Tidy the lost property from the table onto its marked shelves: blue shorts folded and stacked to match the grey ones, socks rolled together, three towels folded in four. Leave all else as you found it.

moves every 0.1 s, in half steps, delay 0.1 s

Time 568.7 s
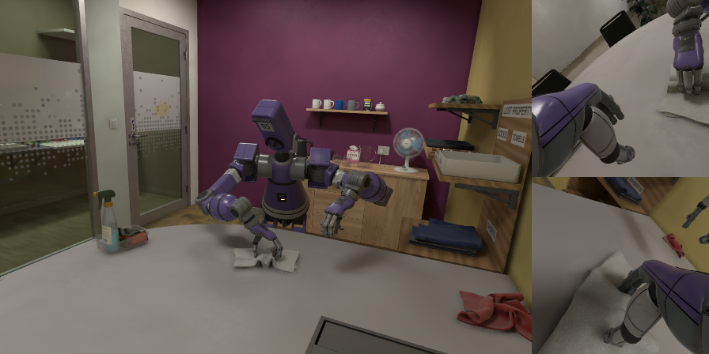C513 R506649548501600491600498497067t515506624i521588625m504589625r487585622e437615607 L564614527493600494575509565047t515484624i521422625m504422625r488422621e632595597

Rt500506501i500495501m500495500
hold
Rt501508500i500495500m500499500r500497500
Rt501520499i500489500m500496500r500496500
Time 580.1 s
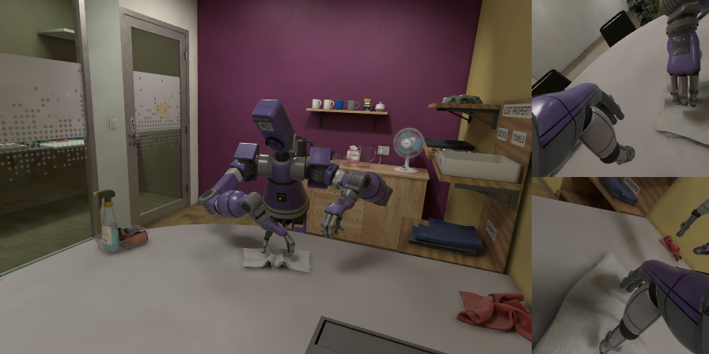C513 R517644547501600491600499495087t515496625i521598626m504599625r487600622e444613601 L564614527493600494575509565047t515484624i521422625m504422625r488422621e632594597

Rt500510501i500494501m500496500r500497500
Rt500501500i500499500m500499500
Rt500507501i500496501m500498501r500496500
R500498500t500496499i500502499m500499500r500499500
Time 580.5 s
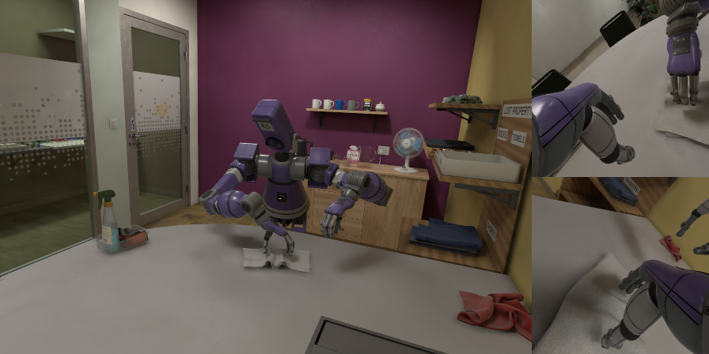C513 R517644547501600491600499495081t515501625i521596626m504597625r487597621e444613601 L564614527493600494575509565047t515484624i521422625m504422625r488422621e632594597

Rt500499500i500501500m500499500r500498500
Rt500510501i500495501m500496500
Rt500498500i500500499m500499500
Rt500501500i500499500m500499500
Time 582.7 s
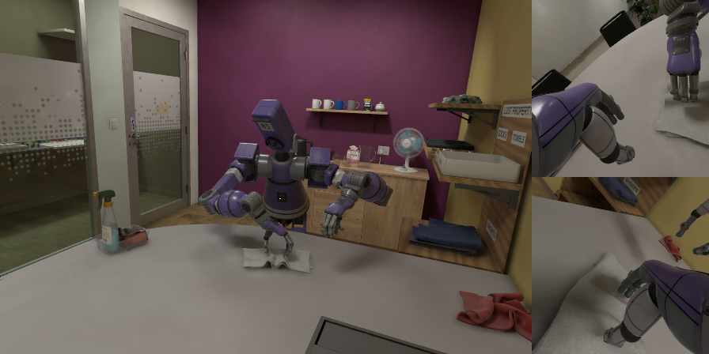C513 R517643547501600491600499495065t515507624i521587626m504587625r488588621e444612601 L564614527493600494575509565047t515484624i521422625m504422625r488422621e632594597

Rt500501500i501500500m500499500r500498500
Rt500507500i500496500m500497500
Rt500501500i500499500m500498500r500498500
Rt500502500m500499500
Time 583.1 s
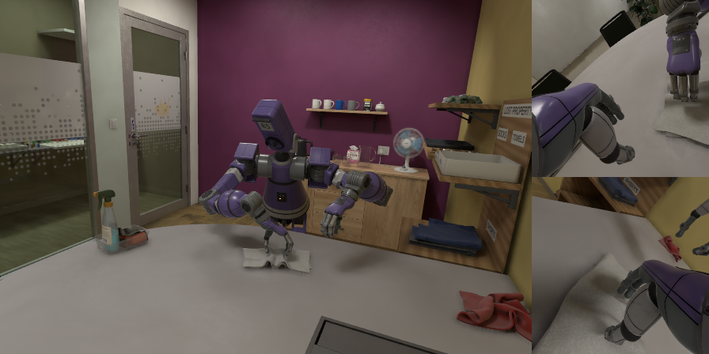C513 R517643547501600491600499495056t515512625i521583626m504585625r488585621e444612601 L564614527493600494575509565047t515484624i521422625m504422625r488422621e632594597

Rt500498500m500498500
R500506500
R500512500
R500516500i500499500
R500516500
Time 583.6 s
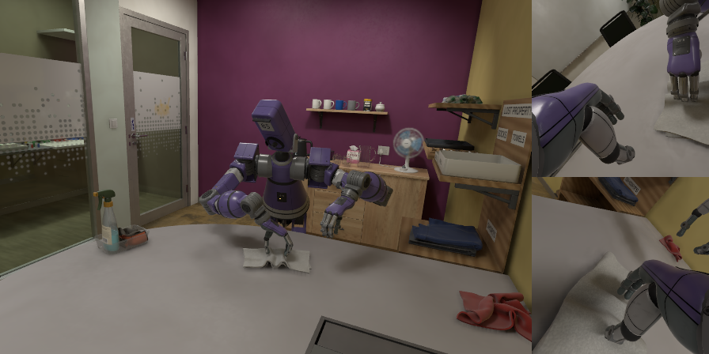C513 R517644547501600491600499495056t515512625i521583626m504583625r488583621e444613601 L564614527493600494575509565047t515484624i521422625m504422625r488422621e632594597

R500514500
R500516500
R500516500
R500514500
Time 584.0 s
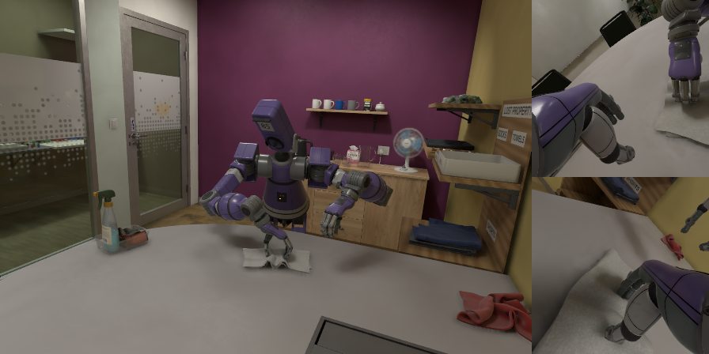C513 R517648547501600491600499495056t515511625i521582626m504583625r488583621e444614602 L564614527493600494575509565047t515484624i521422625m504422625r488422621e632594597

R500510500
hold
Rt500501500i500499500m500498500r500498500
Rt500505500i500497500r500493500
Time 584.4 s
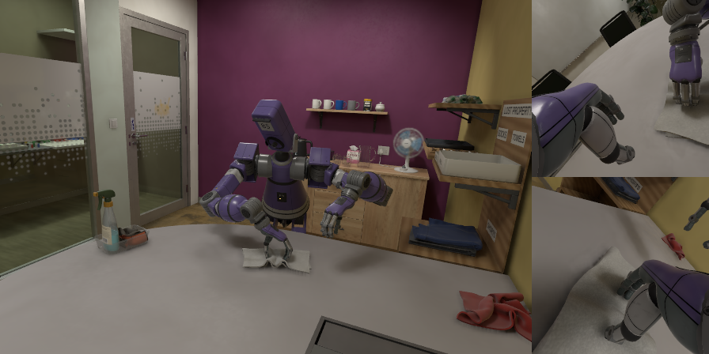C513 R517649547501600491600499495055t515511625i521582625m504582625r488583621e444615602 L564614527493600494575509565047t515484624i521422625m504422625r488422621e632594597

Rt501512499i500493500m500497500
Rt501518498i500490499m500495499r500495500
Rt501516498i500490499m500494499r500496500
Rt501509499m500494500r500494500
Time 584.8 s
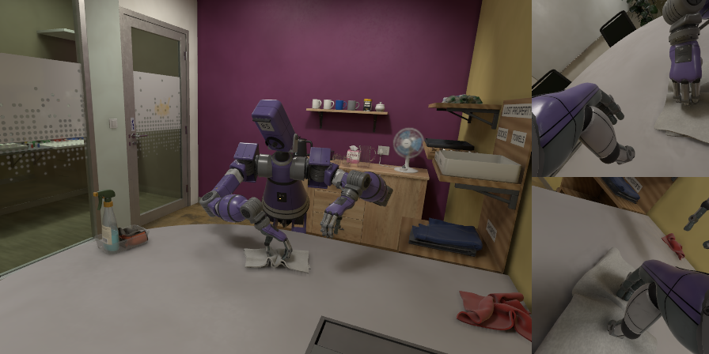C513 R517649546501600491600499495037t515524624i521575625m504578625r488577622e444615602 L564614527493600494575509565047t515484624i521422625m504422625r488422621e632594597

Rt500503500i500496500m500496500r500494500
Rt500499500i500498500r500497500
Rt500494500i500502500m500501500r500502500
Rt500491501i500505500m500503500r500505500
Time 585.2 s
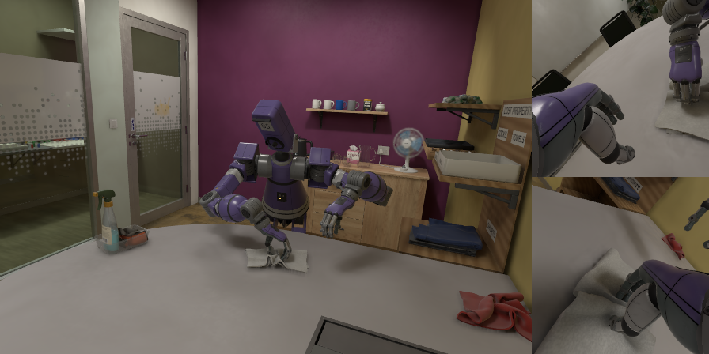C513 R517649547501600491600498495029t515527623i521571625m504573624r488571622e444615602 L564614527493600494575509565047t515484624i521422625m504422625r488422621e632594597

Rt500491502m500503501r500505500
Rt500492501i500505501m500503501
Rt500497501i500501501m500500501r500499500
Rm500498500
Rt500503500i500499500m500499500r500496500
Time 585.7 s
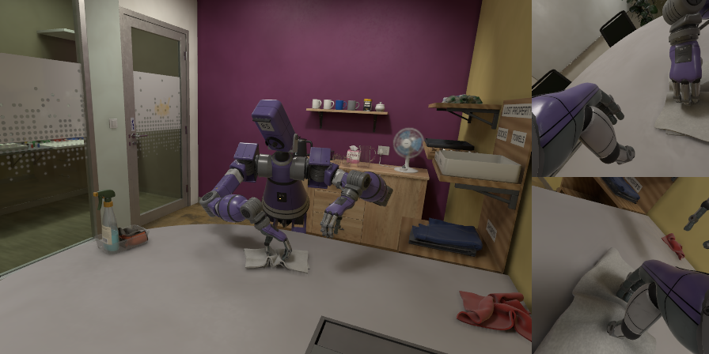C513 R517649547501600491600498495042t515519624i521576626m504576625r488576622e444615602 L564614527493600494575509565047t515484624i521422625m504422625r488422621e632594597

Rt501508499i500496500m500498500r500495500
Rt501511498i500495499m500498499
Rt501516497i500491499m500496499r500497500
Rt501517496i500490498m500494499r500497500
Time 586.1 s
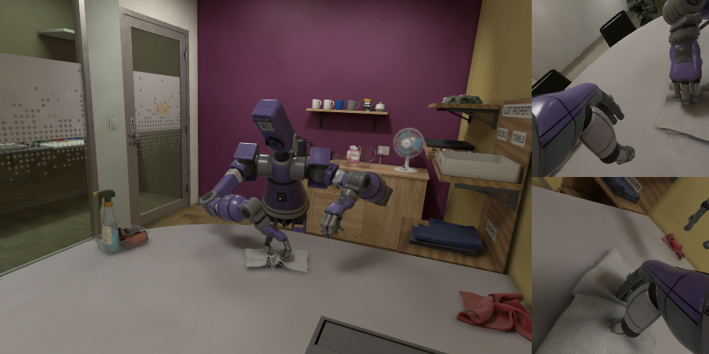C513 R517649546501600491600499495031t515526623i521572625m504573625r488571622e444615602 L564614527493600494575509565047t515484624i521422625m504422625r488422621e632594597

Rt502517495i500489498m500494499r500497500
Rt501513496i500490498m500494499r500496500
Ri500492498r500496500
Ri500492498m500496500r500496500
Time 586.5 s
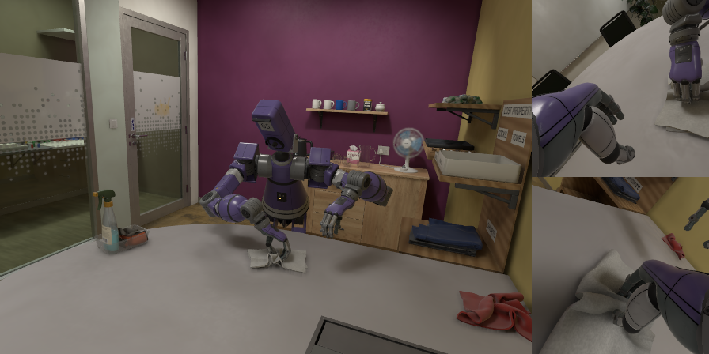C513 R517649546501600491600498495014t515538621i521566624m504568624r488567622e444615602 L564614527493600494575509565047t515484624i521422625m504422625r488422621e632594597

Rt502510497i499491498m500495499
Rt502512496i499490497
Rt503519493i499486496m500493498r500497500
Rt503521492i500485495m500493498
Rt504526488i500481494m500491497
Rt504526487i499480493m500490497r500497499
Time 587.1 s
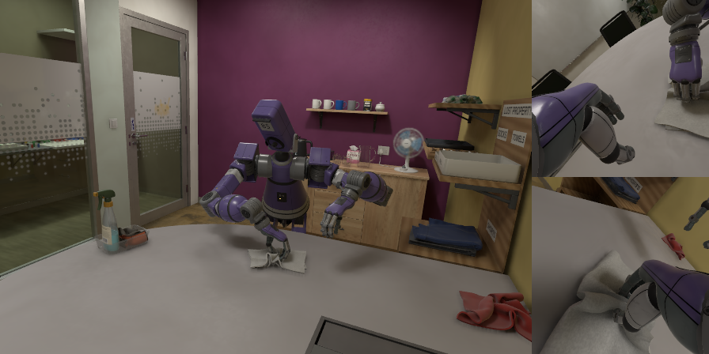C513 R517649547501600491600498495010t515540621i521565625m504565624r488564622e444615602 L564614527493600494575509565047t515484624i521422625m504422625r488422621e632594597

Rt505527485i499479492m501489496
Rt505528485i499478492m501489496r500496499
Rt505527486i499479492
Rt504526487r500496500
Rt504525488i499480493
Rt504524489i499481494m500490497
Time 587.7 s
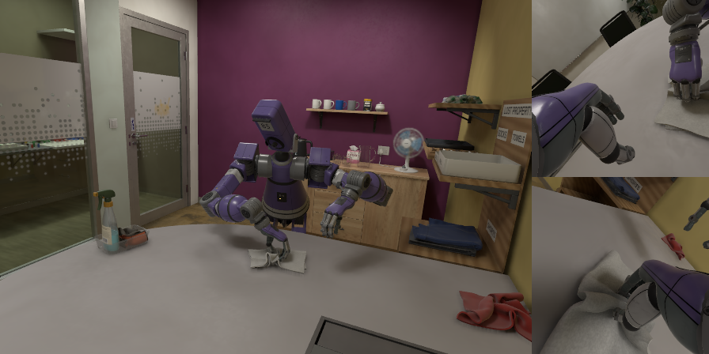C513 R517649547501600491600498495008t515541621i521564625m505564625r487562622e444615602 L564614527493600494575509565047t515484624i521422625m504422625r488422621e632594597

Rt504523490
Rt504525488i499480493m500489496r500497499
Rt504527487i499479492m500488496r500496499
Rt505529485i499478491m500488495
Rt505531484i499476491m500487495
Rt505531483
Ri499476490
Rt505532483i498476490m501487495r501496499
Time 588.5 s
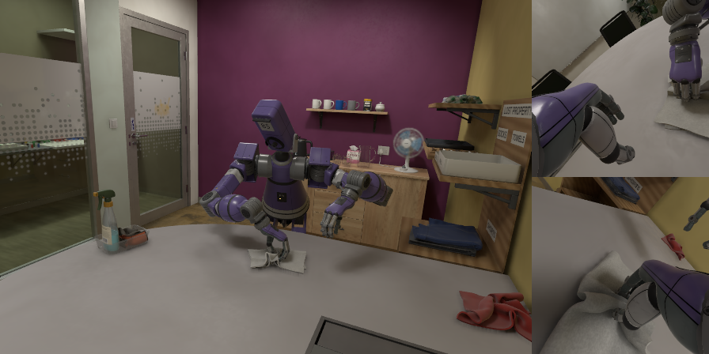C513 R517649546501600491600498495008t515540622i522563626m503563625r487560622e444615602 L564614527493600494575509565047t515484624i521422625m504422625r488422621e632594597

R498504501
R500502500t506532482
Rt504533482i497476490m501486494
R498502501t504533482r500497499
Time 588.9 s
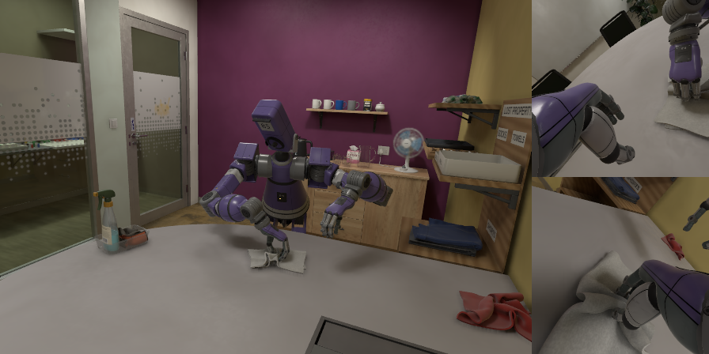C513 R517649546501600491600498495007t516540622i524562626m504562626r488559622e444615602 L564614527493600494575509565047t515484624i521422625m504422625r488422621e632594597

R498494501
R498484501
R500476500
R500474500r500497499
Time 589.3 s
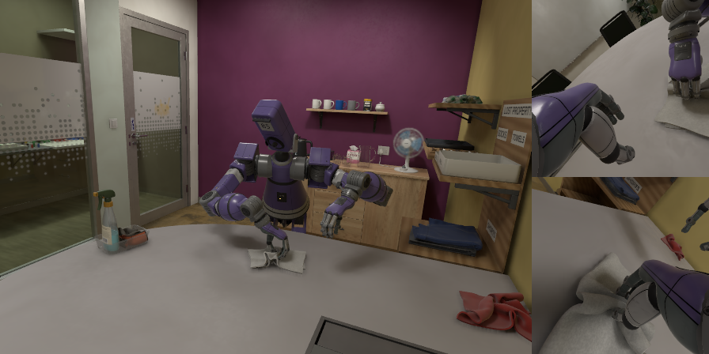C513 R516647547501600491600499495007t516540623i523563626m504562626r487558622e444614602 L564614527493600494575509565047t515484624i521422625m504422625r488422621e632594597

R500474500
R500474500
R500464500
R502450499
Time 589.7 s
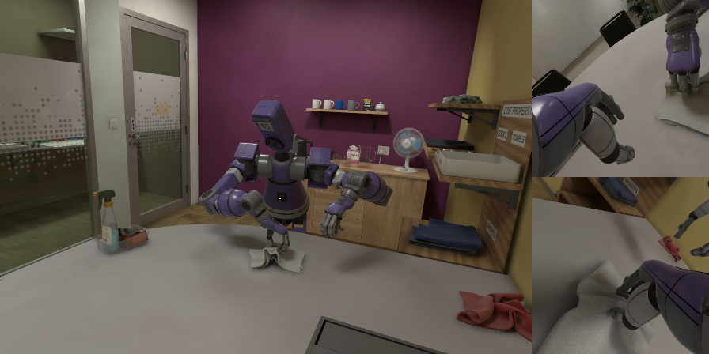C513 R516641547501600491600499495007t516540623i523563626m504562626r487558622e444612601 L564614527493600494575509565047t515484624i521422625m504422625r488422621e632594597

R502442499
R500442500
R501442502
R500440500
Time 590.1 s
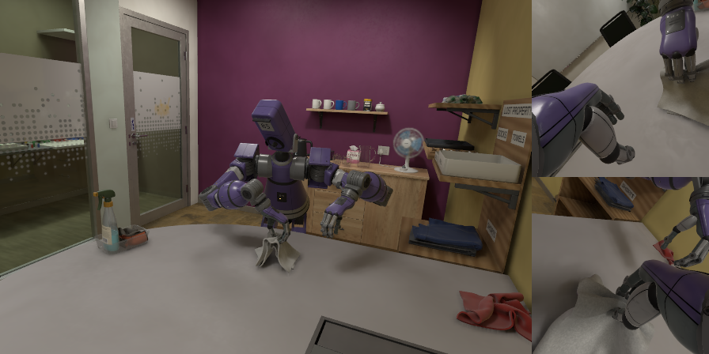C513 R517629547501600491600499495007t516540623i523563626m504562626r487558622e444607598 L564614527493600494575509565047t515484624i521422625m504422625r488422621e632594597

R500442500
R500446500e500466489
R500460500
hold
